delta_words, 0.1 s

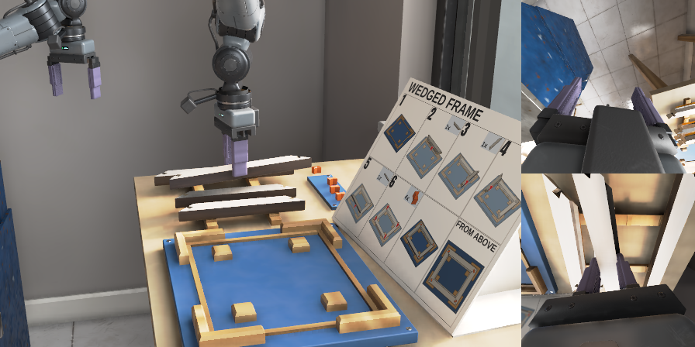R -53 452 1298, 0 100 0, -41 0 91, 31. L -440 377 1630, 0 100 0, 94 0 -34, 94. Base. Camera 1317, 0 34 94, 100 1 0

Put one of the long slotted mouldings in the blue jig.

R right 30 near 56 ccw 13 close 31 L right 0 B500500500
